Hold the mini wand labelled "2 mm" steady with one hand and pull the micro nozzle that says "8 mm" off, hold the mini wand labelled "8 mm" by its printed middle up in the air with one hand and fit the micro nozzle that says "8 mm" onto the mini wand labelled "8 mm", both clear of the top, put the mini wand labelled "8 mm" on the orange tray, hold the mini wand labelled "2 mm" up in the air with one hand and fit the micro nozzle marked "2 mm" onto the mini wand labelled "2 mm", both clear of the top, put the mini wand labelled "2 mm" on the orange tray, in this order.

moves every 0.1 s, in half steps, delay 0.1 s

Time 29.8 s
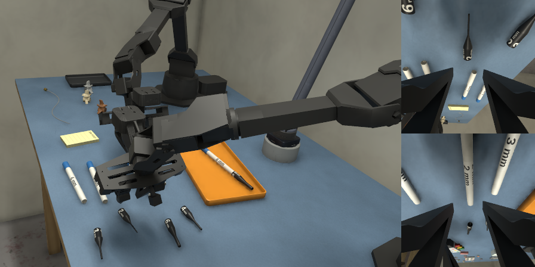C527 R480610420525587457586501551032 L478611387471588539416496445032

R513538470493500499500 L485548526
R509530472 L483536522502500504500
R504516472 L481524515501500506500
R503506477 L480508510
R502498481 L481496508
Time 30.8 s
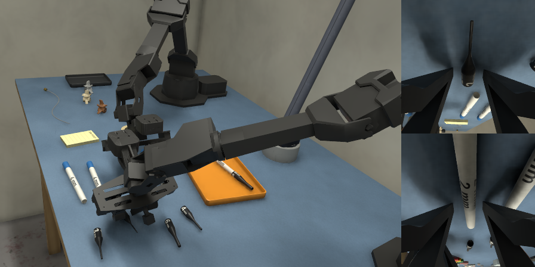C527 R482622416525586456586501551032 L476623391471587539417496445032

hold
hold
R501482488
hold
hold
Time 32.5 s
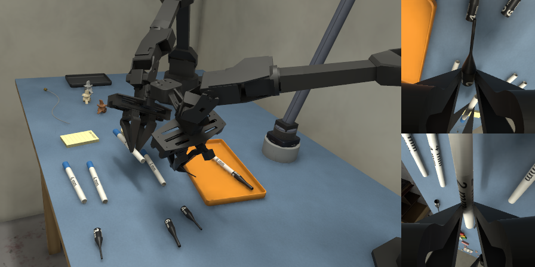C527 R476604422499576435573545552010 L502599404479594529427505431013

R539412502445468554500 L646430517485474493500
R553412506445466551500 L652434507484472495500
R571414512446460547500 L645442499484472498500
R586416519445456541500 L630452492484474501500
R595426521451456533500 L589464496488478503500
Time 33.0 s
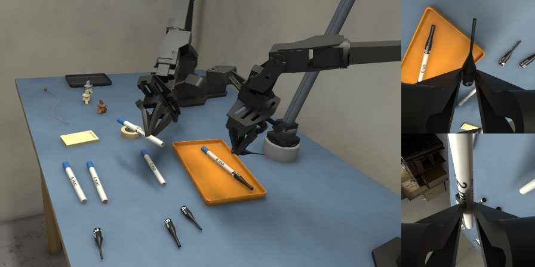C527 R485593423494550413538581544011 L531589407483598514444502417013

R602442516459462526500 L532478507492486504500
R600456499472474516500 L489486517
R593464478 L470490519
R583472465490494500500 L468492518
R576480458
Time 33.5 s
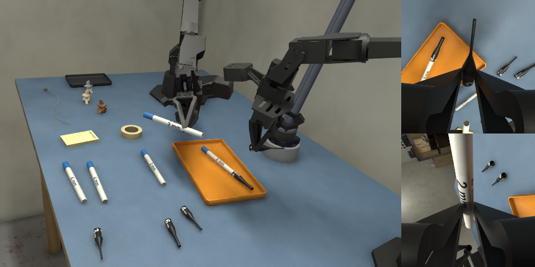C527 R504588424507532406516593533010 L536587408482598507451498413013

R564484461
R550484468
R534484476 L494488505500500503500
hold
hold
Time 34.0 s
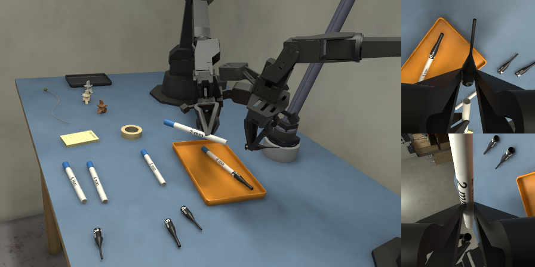C527 R515588419508532406516593533010 L535587409482598507451497413013

hold
hold
L487486507
L481484511
L471482515500498503500
L465480519499498504500
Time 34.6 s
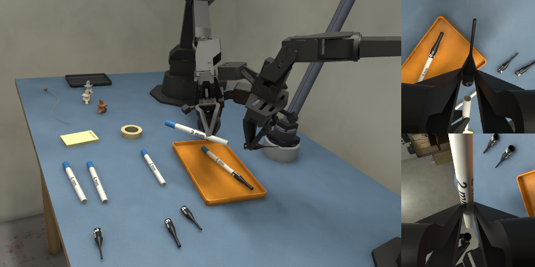C527 R515588418508532406517593533010 L534587410482598507451497413013

L461482521
L463484522502500507500
L468488518
L475490513504500508500
L481490511
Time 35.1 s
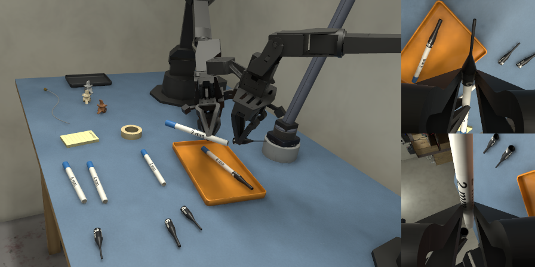C527 R515588418508532406517593533010 L528586412481598506452496412013

hold
hold
hold
L494488501499500504500
L497490498
L494494501
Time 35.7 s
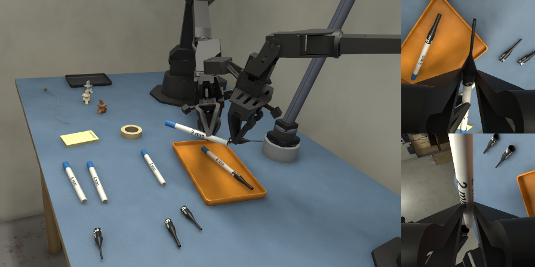C527 R515588418508532406517593533010 L527587413480598506452496412013

L492500504
L491502505
L491504505
L494502505
hold
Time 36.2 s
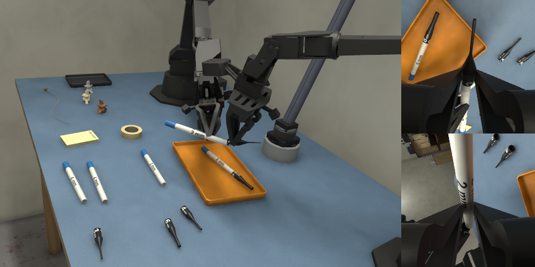C527 R515588418508532406517593533010 L526588413480598506452495412013

L496498505
L496498505
L495500504
L494498505
L491496505502502504500
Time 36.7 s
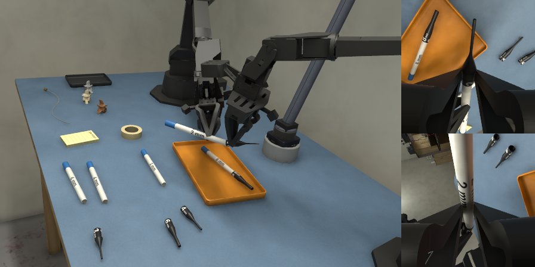C527 R515588418508532406517593533010 L526589413479598506452495412013

L491492505502502507500
L492484507507502513500
L496476505510502520500
L499474504513502525500
L498472506515502527500
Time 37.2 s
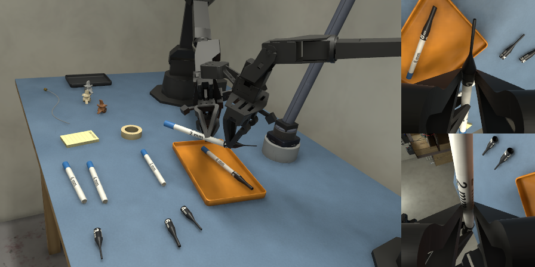C527 R515589418508533406517593533010 L525590414475596508452495412013

R509474495 L497472508516502528500
R511476496 L495472509516502528500
R514476495493498499500 L495472509516502528500
R516476495 L494474511515504527500
R519476495493496499500 L493474512513504525500
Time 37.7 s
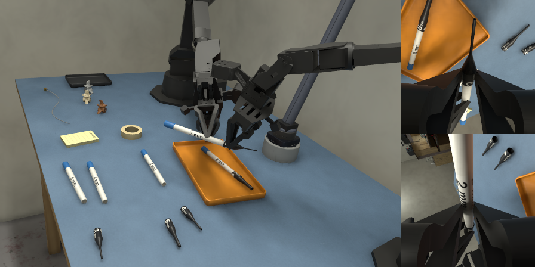C527 R514589418507532406517593533010 L525590414463592515452495412013

R521478496 L493474512511504521500
L494474511509502517500
hold
hold
L489476511
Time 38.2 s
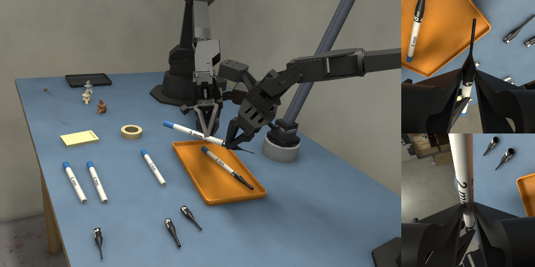C527 R514589418507532406517593533010 L524590414455587519452495412013

R527478498494494501500 L480480512
R543476500493490502500 L473478515505502509500
R560476504493486502500 L468476518507504513500
R582476508494480505500 L468472518
R606474514494476505500 L470470519507502513500
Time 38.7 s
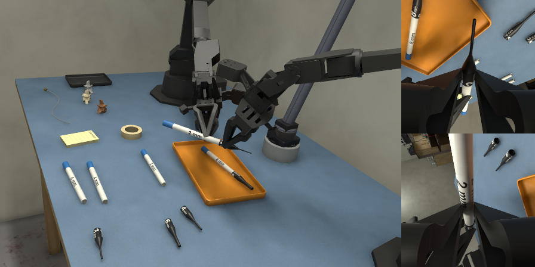C527 R514589418507532405516593533010 L522590415454586520451494413013

R623474517494472505500 L471468521
R635474519492470504500 L472466519507502513500
R635472519 L474464518
R628472518492472504500 L476466517
R589474513494482501500 L483470512505500509500
R542476505494494498500 L489478507504500505500
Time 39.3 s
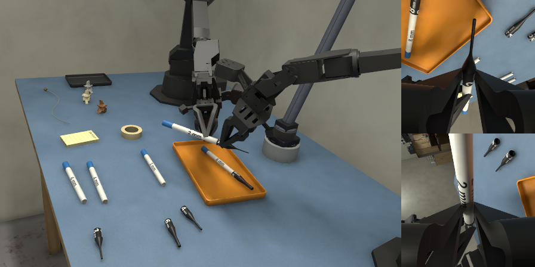C527 R514589418507532406515593533010 L521590415453586521451495413013

R507478501495502494500 L496484505502500501500
R481480498495508494500 L499488502500500500500
R474480498495508494500 L499490502500500500500
R475480496
R488480496497504498500 L496488502
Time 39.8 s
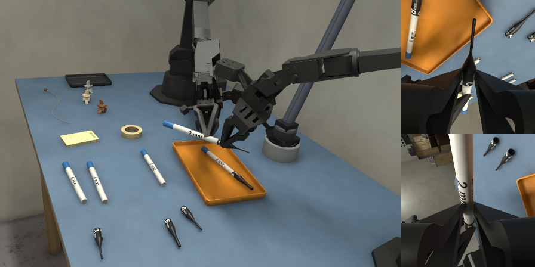C527 R514589418507532405517593532010 L521590415454586521451495413013

R502480497496500499500 L494486505502500504500
R504480498 L492486504
L492484504
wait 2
R507478498 L492484504502500504519
R507478498496498499500 L495482504
R505478496 L507472498
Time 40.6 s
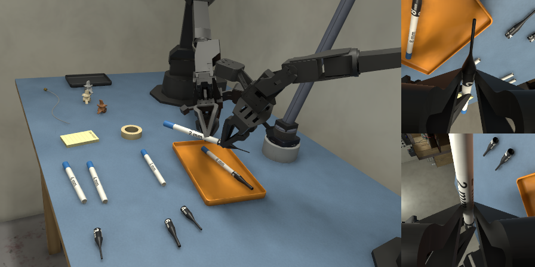C527 R514589418507532405518593533010 L521590415454587520451495413017

R502476497494500498500 L520458488
R499474494 L534440473504496505500
R499474494495502496500 L538428454504492505500
R498472496500504487500 L521434420504482505500
R498474499510506475500 L500448389501472506500
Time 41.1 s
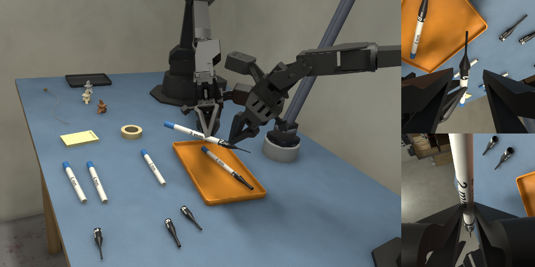C527 R514589418507532406518593533010 L526584411454587520453495412032

R501486506525512458500 L481462361501462506500
R503498512536516447500 L474470345499456504500
R510520523549520440500 L477476338499454504500
R515540532558524436500 L482478334499452504500
R522544540562524440500 L491480339501454506500
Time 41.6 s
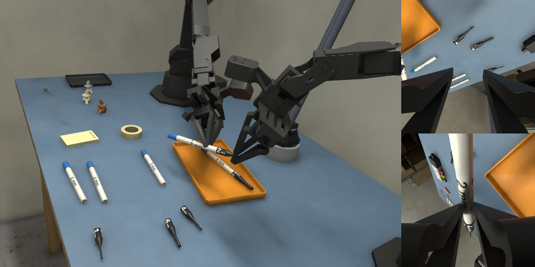C527 R516597422512555417549569553010 L523580383450587506478494403032

R523544546563526442500 L497482351501456506500
R526546551565528446500 L502482380501464506500
R525546552564528451500 L504480414499474504500
R522548547554524461500 L504480450
R513550538541516474500 L501480476
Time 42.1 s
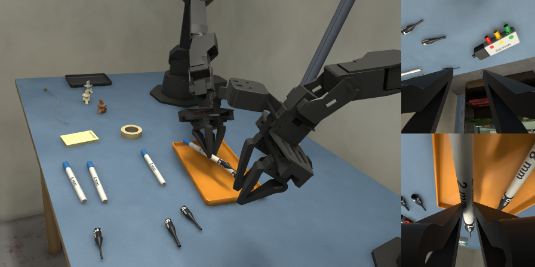C527 R520610434525581446578516560010 L522580357451587493504494400032

R507546521522510484500
R504536505
R500526497
R496516495
R496506495
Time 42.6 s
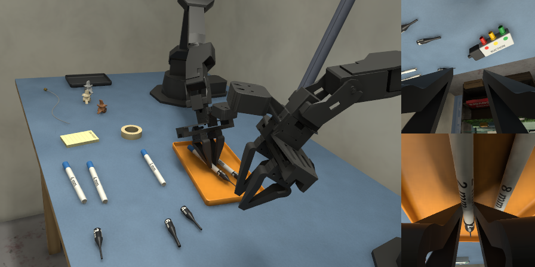C527 R522620438530585457582500557010 L523580356451587492505494400032

hold
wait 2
R498492496
R499490494497500500511
hold
hold
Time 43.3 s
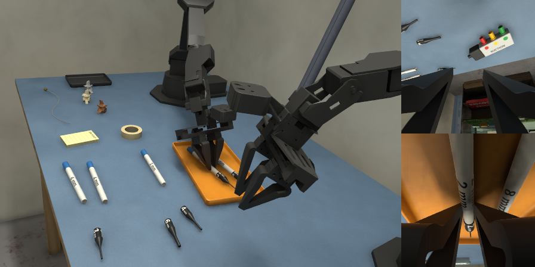C527 R522621438530585457582500557015 L523580356451587492505494400032

hold
R499486494
R500470497496500499500
R497450500494502498500
R494426508
R488402516491500498511
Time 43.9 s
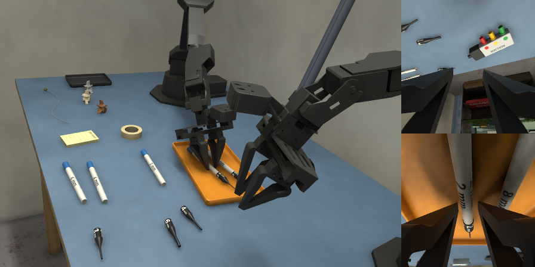C527 R522620439530586458582500557021 L523580356451587492505494400032

R482392536493500499500
R476394560
R473398583
R475406597
R479422585
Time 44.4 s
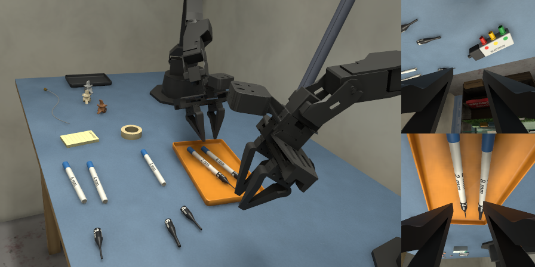C527 R518604449530585457582500557032 L523580356451587492505494400032

R485440565
R491460538
hold
hold
hold
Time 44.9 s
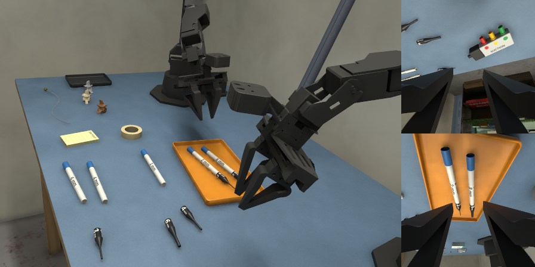C527 R516597460530585457582500557032 L523580356451587492505494400032

hold
hold
hold
hold
hold
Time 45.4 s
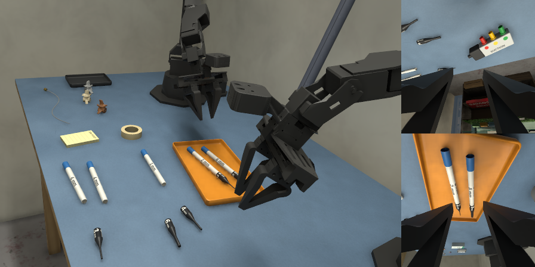C527 R516597460530585457582500557032 L523580356451587492505494400032

hold
hold
hold
hold
hold
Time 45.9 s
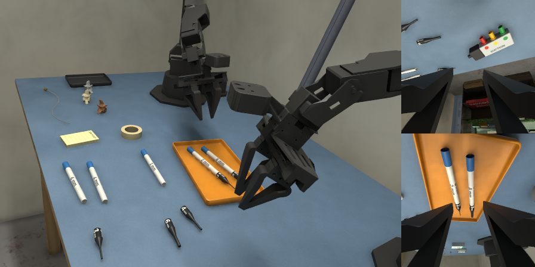C527 R516597460530585457582500557032 L523580356451587492505494400032

done
